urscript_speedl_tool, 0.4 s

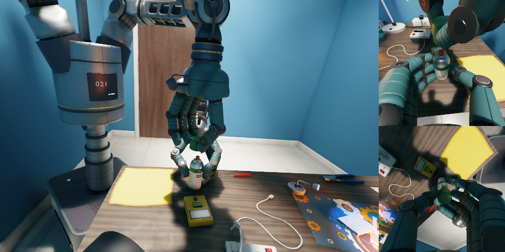R 43 226 494, 0 100 -1, -69 0 72, 35, tips 0 -24 235, 37 49 234, 0 40 236, -37 31 234. L 52 353 516, -3 41 -91, -100 0 3, 39, tips 0 34 231, 37 -30 234, 0 -34 234, -37 -30 234. Camera 1161, 3 34 94, 100 -9 0

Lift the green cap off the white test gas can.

speedl(in_tool([0.157, -0.019, 0.008, 0.00, 0.00, 0.00]), a=5) # right
rq_move(229) # right
set_thumb([0.000, 0.000, 0.000]) # right
set_index([0.000, 0.000, 0.000]) # right
set_middle([0.000, 0.000, 0.000]) # right
set_ring([0.000, 0.000, 0.000]) # right
speedl(in_tool([0.001, 0.001, 0.000, 0.00, 0.00, 0.00]), a=5) # left
rq_move(224) # left
set_thumb([0.000, 0.000, 0.000]) # left
set_index([0.000, 0.000, 0.000]) # left
set_middle([0.000, 0.000, 0.000]) # left
set_ring([0.000, 0.000, 0.000]) # left
